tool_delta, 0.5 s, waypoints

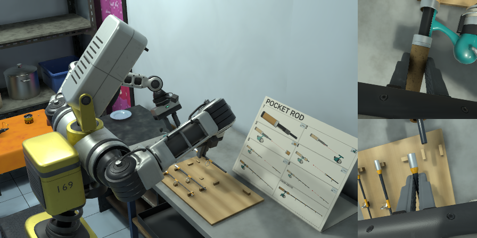R 53 864 1435, -23 94 27, 84 5 54, 7. L -41 863 1620, 37 90 -22, -82 21 -53, 25. Base. Camera 936, -1 45 89, 100 3 0

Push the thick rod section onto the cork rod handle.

R503521501499500500494 L500500499501501500476
